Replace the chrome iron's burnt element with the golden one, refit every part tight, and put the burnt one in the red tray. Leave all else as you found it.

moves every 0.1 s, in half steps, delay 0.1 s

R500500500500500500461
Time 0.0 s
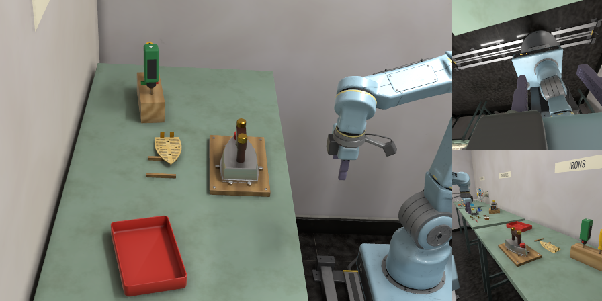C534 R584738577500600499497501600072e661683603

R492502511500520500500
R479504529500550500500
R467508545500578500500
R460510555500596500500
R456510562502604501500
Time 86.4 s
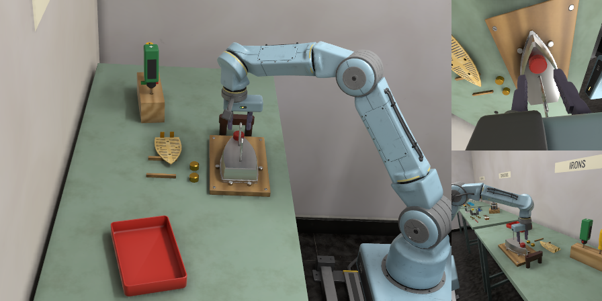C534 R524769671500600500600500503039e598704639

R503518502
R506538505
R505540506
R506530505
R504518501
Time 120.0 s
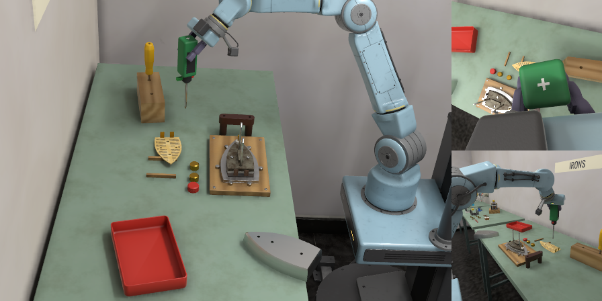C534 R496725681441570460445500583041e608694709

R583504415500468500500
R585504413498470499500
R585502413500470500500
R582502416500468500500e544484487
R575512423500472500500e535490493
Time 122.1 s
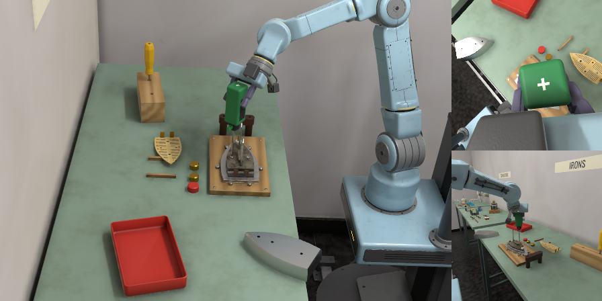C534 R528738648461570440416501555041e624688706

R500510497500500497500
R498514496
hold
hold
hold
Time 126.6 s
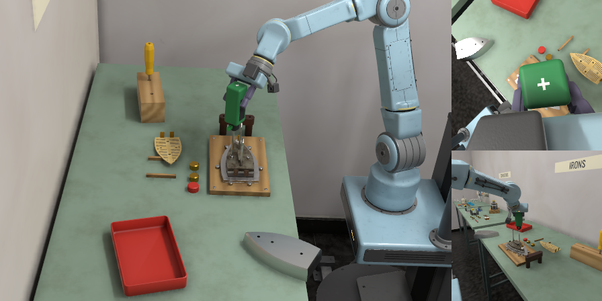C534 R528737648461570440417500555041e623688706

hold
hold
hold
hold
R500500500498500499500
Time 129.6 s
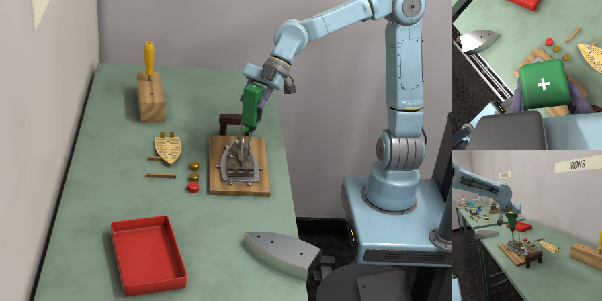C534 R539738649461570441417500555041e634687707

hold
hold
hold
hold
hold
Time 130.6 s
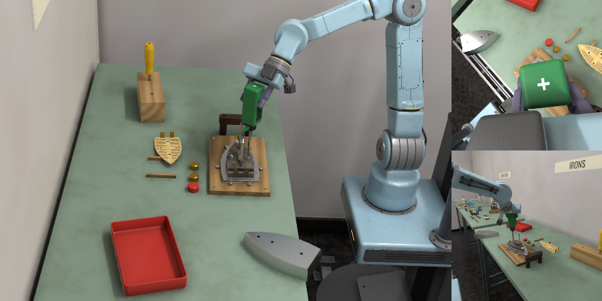C534 R539737649461570441417500555041e634687707

hold
hold
hold
hold
hold
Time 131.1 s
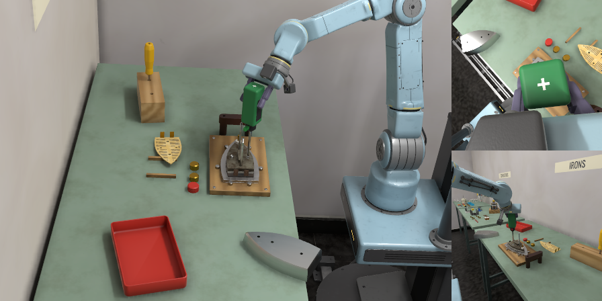C534 R539737649461570441417500555041e634687707

hold
hold
hold
hold
hold
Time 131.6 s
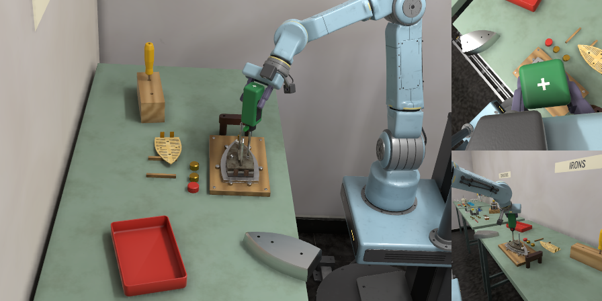C534 R539737649461570441417500555041e634687707

hold
hold
hold
hold
hold
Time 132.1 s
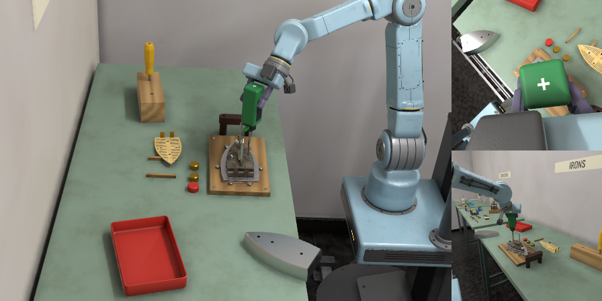C534 R539737649461570441417500555041e634687707

hold
hold
hold
hold
hold
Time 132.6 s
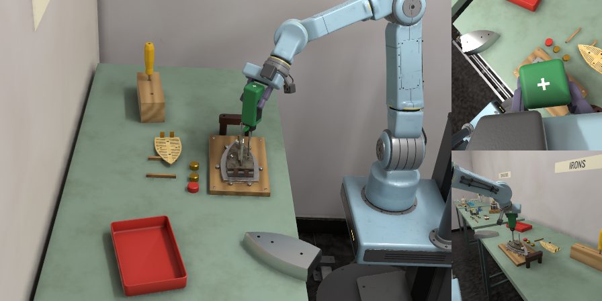C534 R539737649461570441417500555041e634687707

hold
hold
hold
hold
hold
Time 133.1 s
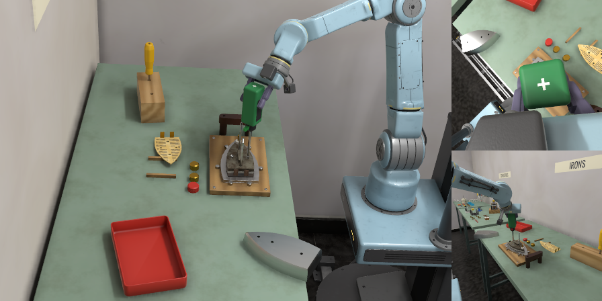C534 R539737649461570441417500555041e634687707

hold
hold
hold
hold
hold
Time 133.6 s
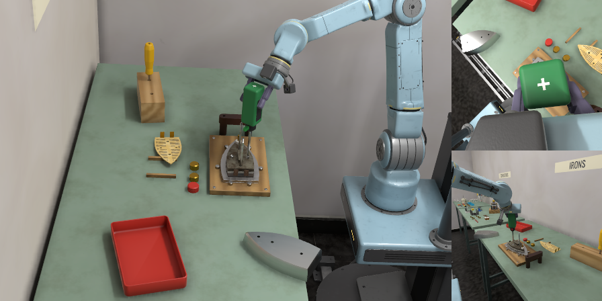C534 R539737649461570441417500555041e634687707

hold
hold
hold
hold
hold
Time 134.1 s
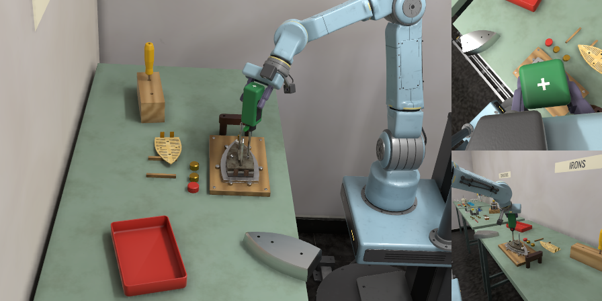C534 R539737649461570441417500555041e634687707

hold
hold
hold
hold
hold
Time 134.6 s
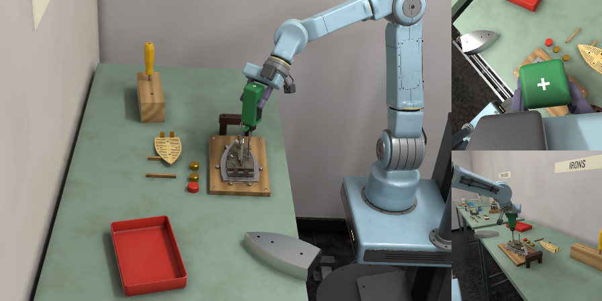C534 R539737649461570441417500555041e634687707

hold
hold
hold
hold
hold
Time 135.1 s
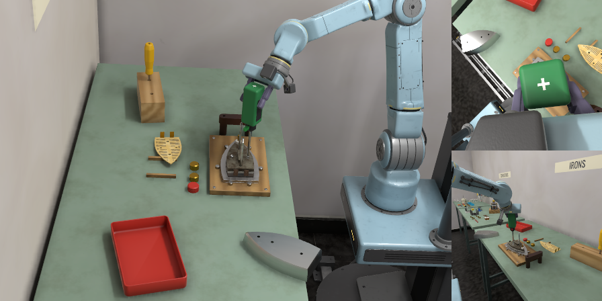C534 R539737649461570441417500555041e634687707

hold
hold
hold
hold
hold
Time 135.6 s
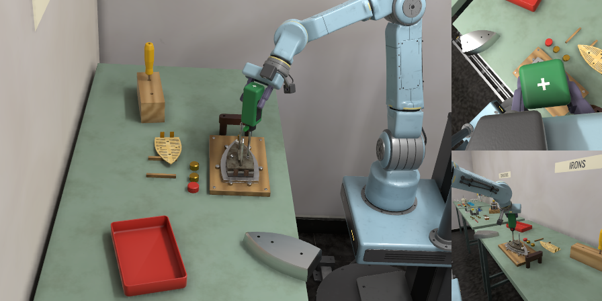C534 R539737648461570441417500555041e634687707

hold
hold
hold
hold
hold
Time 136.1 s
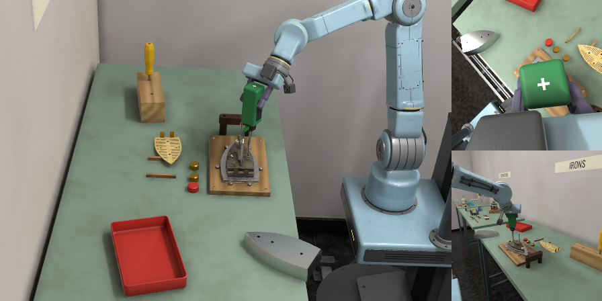C534 R539737649461570441417500555041e634687707

hold
hold
hold
hold
hold
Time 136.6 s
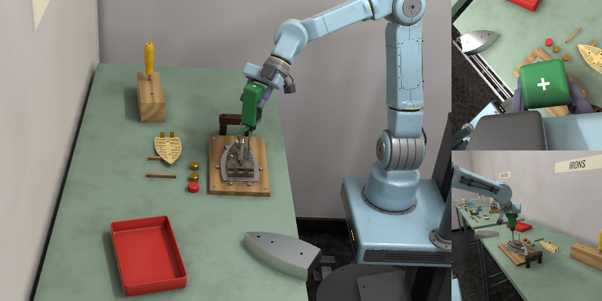C534 R539737649461570441417500555041e634687707

hold
hold
hold
hold
hold
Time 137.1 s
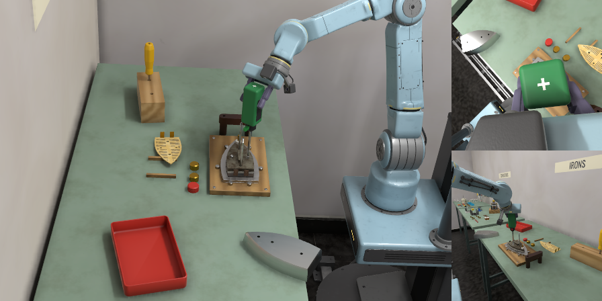C534 R539737649461570441417500555041e634687707

hold
hold
hold
hold
hold
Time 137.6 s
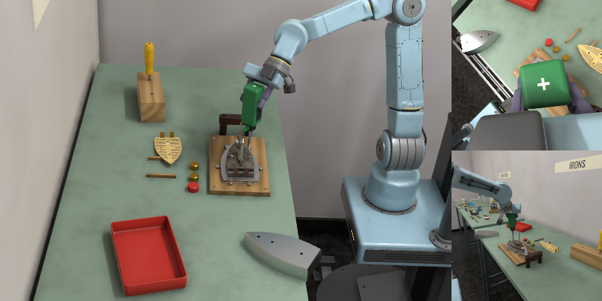C534 R539737648461570441417500555041e634687707

hold
hold
hold
hold
hold
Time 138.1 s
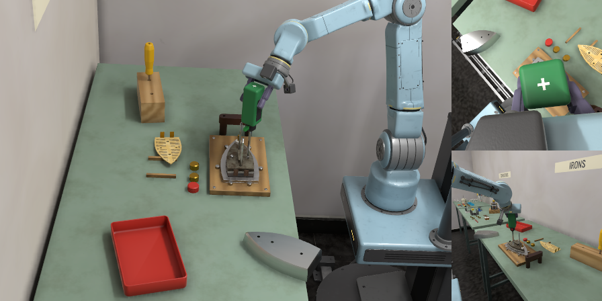C534 R539737649461570441417500555041e634687707

hold
hold
hold
hold
hold
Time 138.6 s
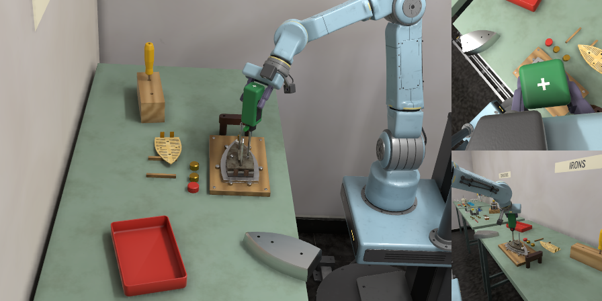C534 R539737649461570441417500555041e634687707

hold
hold
hold
hold
hold
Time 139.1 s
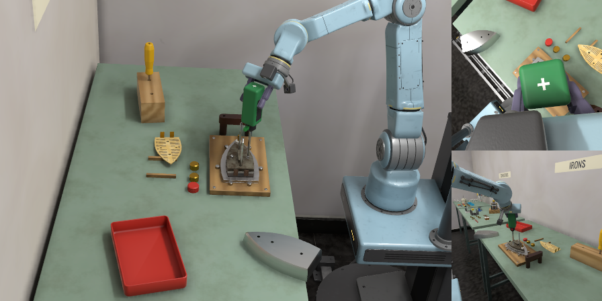C534 R539737649461570441417500555041e634687707

hold
hold
hold
hold
hold
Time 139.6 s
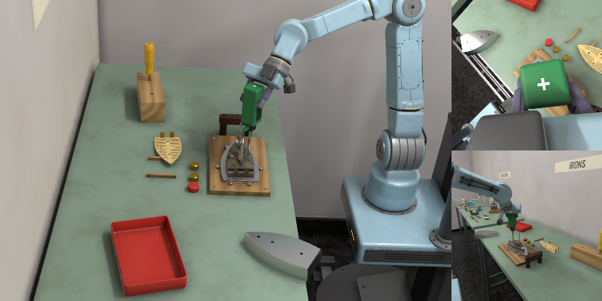C534 R539737648461570441417500555041e634687707

hold
hold
hold
hold
hold
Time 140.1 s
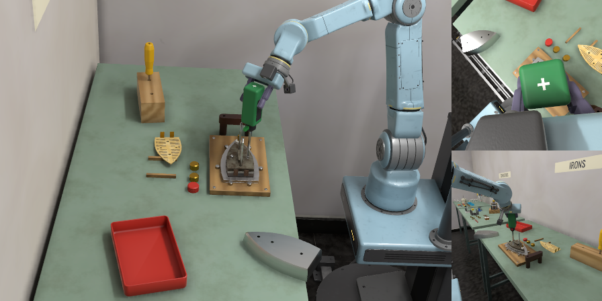C534 R539737649461570441417500555041e634687707

hold
hold
hold
hold
hold
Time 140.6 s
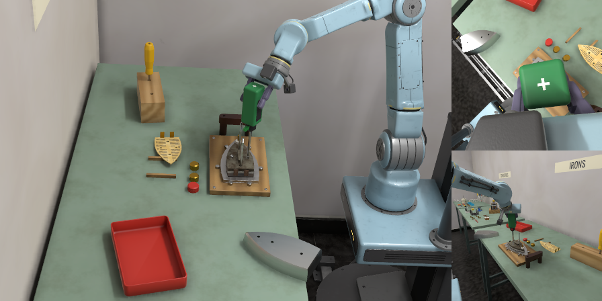C534 R539737649461570441417500555041e634687707

hold
hold
hold
hold
hold
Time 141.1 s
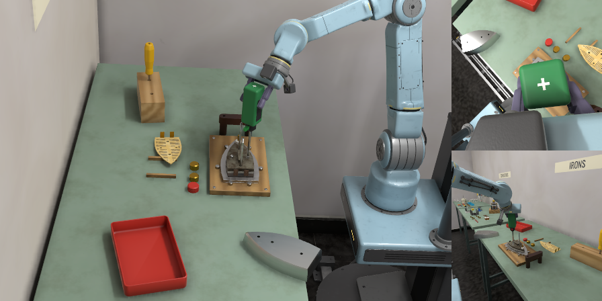C534 R539737649461570441417500555041e634687707

hold
hold
hold
hold
hold
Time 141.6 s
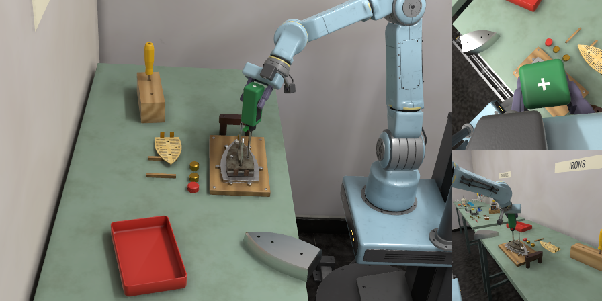C534 R539737649461570441417500555041e634687707

hold
hold
hold
hold
hold
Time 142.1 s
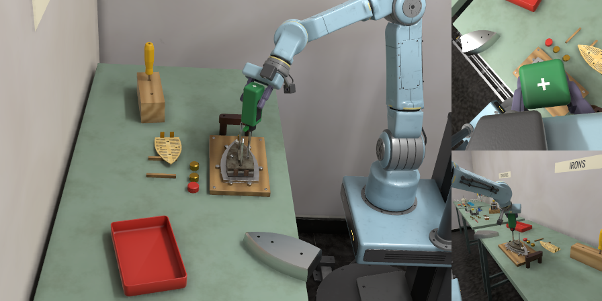C534 R539737649461570441417500555041e634687707

hold
hold
hold
hold
hold
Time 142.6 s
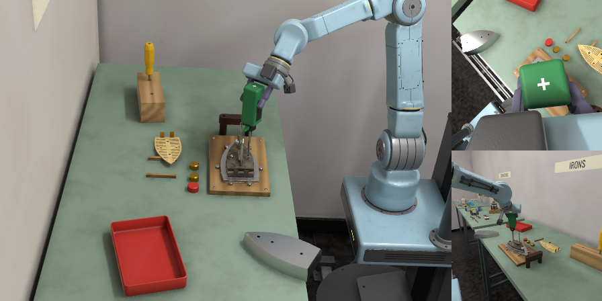C534 R539737649461570441417500555041e634687707

hold
hold
hold
hold
hold
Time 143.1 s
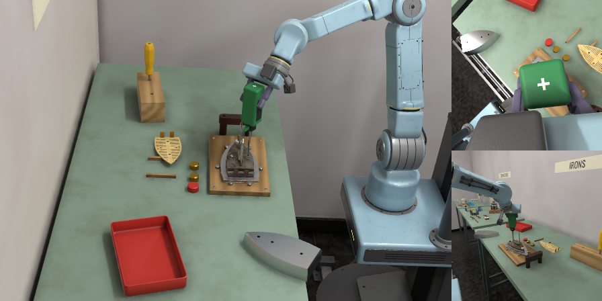C534 R539737649461570441417500555041e634687707

hold
hold
hold
hold
hold
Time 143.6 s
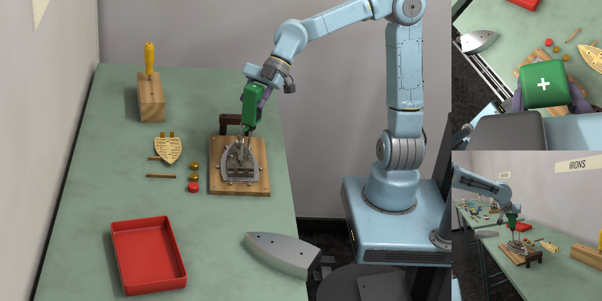C534 R539737649461570441417500555041e634687707

hold
hold
hold
hold
hold
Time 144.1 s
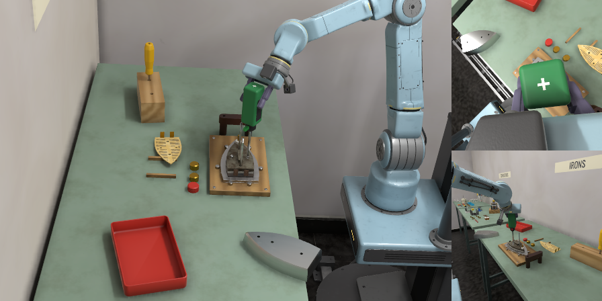C534 R539737648461570441417500555041e634687707

hold
hold
hold
hold
hold
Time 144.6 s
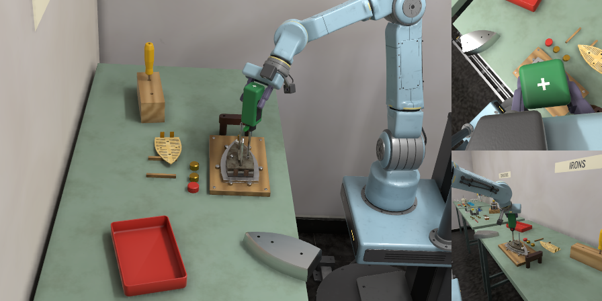C534 R539737649461570441417500555041e634687707

hold
hold
hold
hold
hold
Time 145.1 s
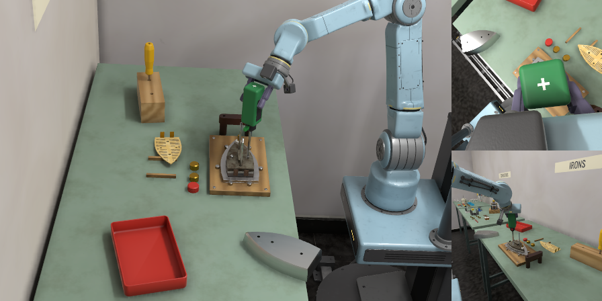C534 R539737649461570441417500555041e634687707

hold
hold
hold
hold
hold
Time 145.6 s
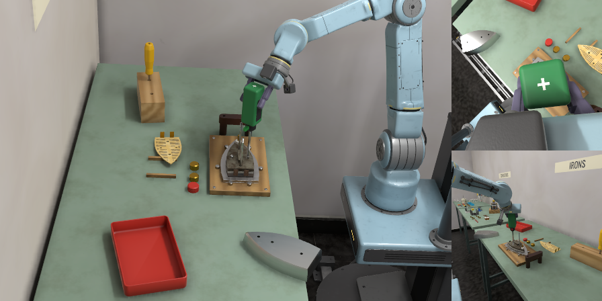C534 R539737649461570441417500555041e634687707

hold
hold
hold
hold
hold
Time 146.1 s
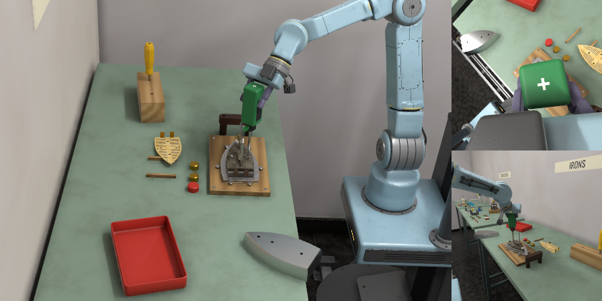C534 R539737649461570441417500555041e634687707

hold
hold
hold
hold
hold
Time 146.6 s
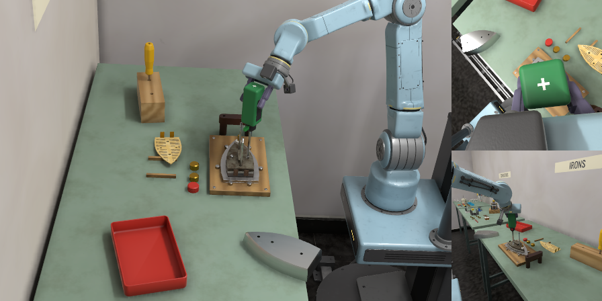C534 R539737649461570441417500555041e634687707

hold
hold
R501496498
R499478502501500496500
R499476522510506490500
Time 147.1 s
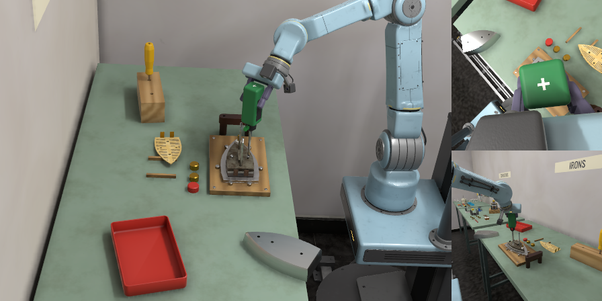C534 R539736649462571441417501555041e634687707

R499492546522512484500
R496512564529516477500
R495522575534518473500
R497524576534518473500
R498524578533520472500
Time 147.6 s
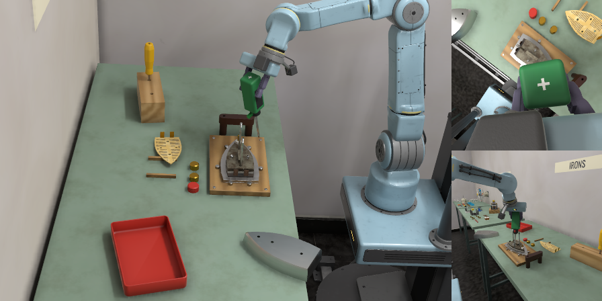C534 R538738665473590467426503567041e632684694

R498524578534520470500
R498524578533520467500
R498524578532520466500
R501524577530520465500
R502522576528518464500
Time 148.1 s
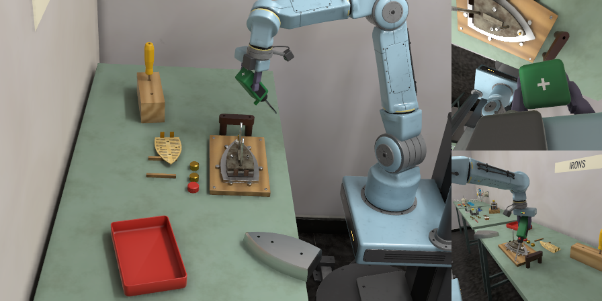C534 R538744684496600495439502579041e621687699

R501522574527518463500
R500522576525518461500
R502522576524520460500
R502520573524520460500
R502520573522518459500
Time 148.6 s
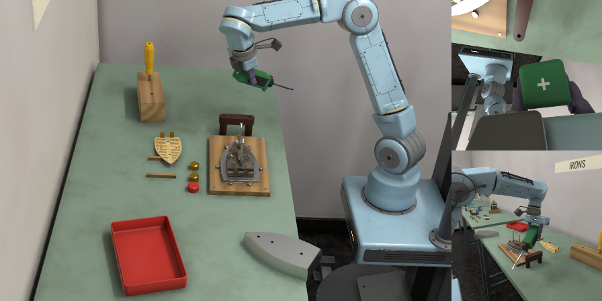C534 R538751706536592516457501590041e601697706

R501526570520518458500
R503536568518518458500e430548509
R500566552513514468500e439550523
R500596537509510477500e450552535
R502612518e463552545
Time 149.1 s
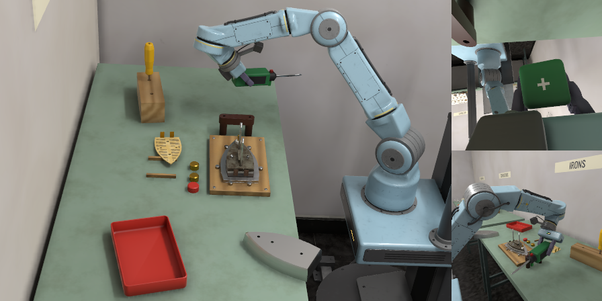C534 R538766722566573520470500596041e584709711

R501612506e472550549
R500588500500500500500
R500566500
R501544498
R501528498
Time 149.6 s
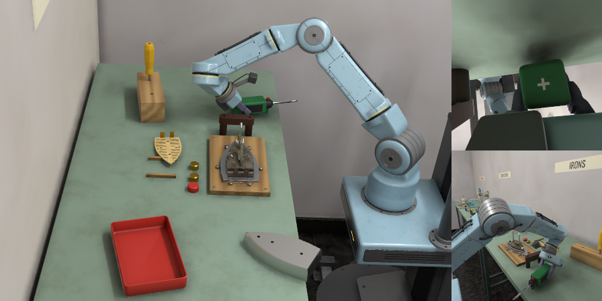C534 R538789722567572520471500596041e579720720

R500512500
R500504500500500500516
R500504500
R500504500500500500500
hold
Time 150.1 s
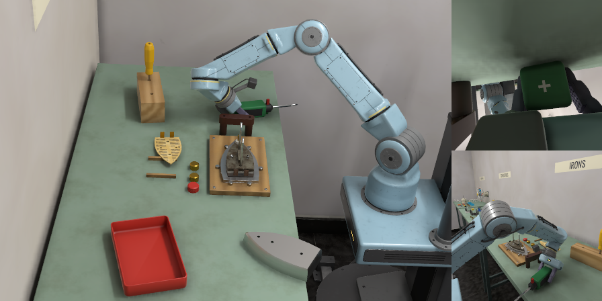C534 R538790722567571520471500596055e578720720

hold
hold
R502468497
R502432494e518466476
R502402494e523456465
R500386497e523452450
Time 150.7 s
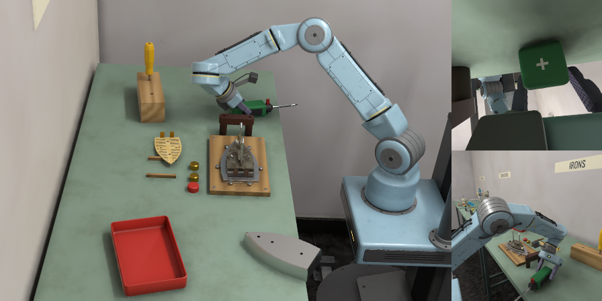C534 R539783721567572520471500596057e580717718

R501376498e522452439
R499378494500496500460
R496388478498486506460e522456418
R494402454495472514460e533454420
R491436430488456521500
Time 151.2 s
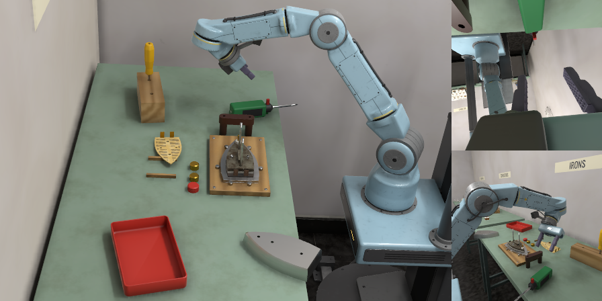C534 R538749718562575524464500593042e589701696

R489472413484444526500
R486492399480436528500
R485500383473432527500
R484504378468428524500
R485504373465426522500
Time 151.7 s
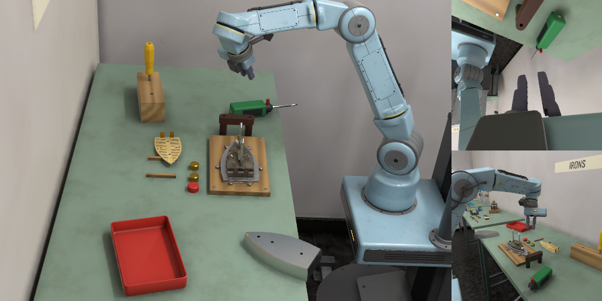C534 R535743691524591533418501558017e604692690

R486508372461428516500
R489514374460430511500e510496503
R492544398467442505500
R496586438479464502500
R497610470488482499500
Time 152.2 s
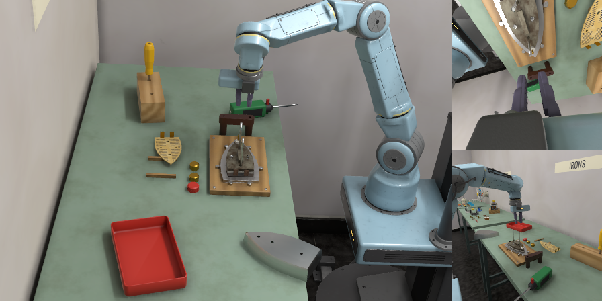C534 R533747661500599511400500503017e607690690

R500612490
R500592500
R500560503
R502532501499500502500
hold
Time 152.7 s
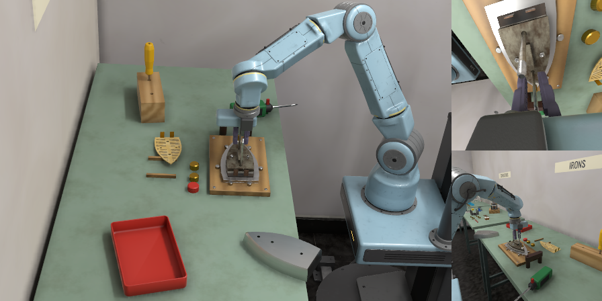C534 R532773657500600506400500495017e599694693

hold
hold
R499500502
R499502502
R499514502
R500526500
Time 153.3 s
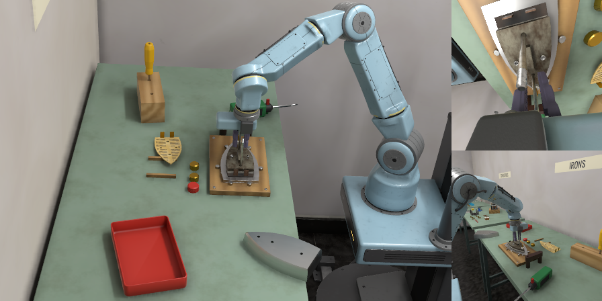C534 R532774657499600505400500495017e599694693

R497532500500500497500
R497530500
R497518500500500500500
R500506500
hold
